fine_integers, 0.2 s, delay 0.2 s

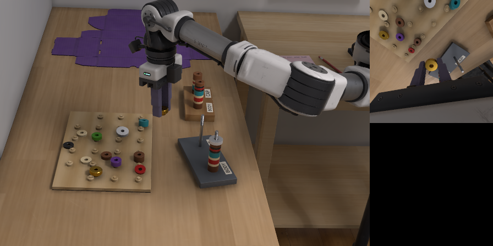R 733 119 142, -7 7 -100, -40 -92 -3, 28. Base. Camera 570 1344 866, 7 -85 -52, -99 -12 6
73271,11883,14215,-30239,6245,1206,2774,0,0,0

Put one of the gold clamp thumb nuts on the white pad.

70190,12693,15214,-31083,1424,1113,1807,3,1,0
